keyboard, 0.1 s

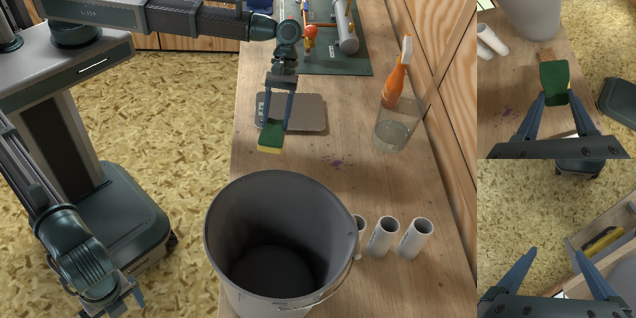R -238 837 284, 0 100 0, 74 0 67, 80. L 93 796 776, -13 83 -54, -97 0 23, 43. Camera 1800, 0 77 64, 100 1 0

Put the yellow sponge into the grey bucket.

L> a1 r3 s7 k2 e1 l1 x2
